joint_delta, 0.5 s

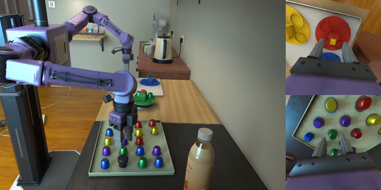R joints 140 82 29 99 67 93 -156, 451 -483 59, 0 0 -100, 61 79 1, 42. L joints 140 53 27 113 -49 -74 56, 462 297 86, 0 0 -100, 7 100 0, 56. Torso joints 647. Base. Camera 457 -1099 490, 8 92 -38, 100 -7 3

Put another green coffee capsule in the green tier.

R472492496492515461517500 L500499500500500500500500 B500500500
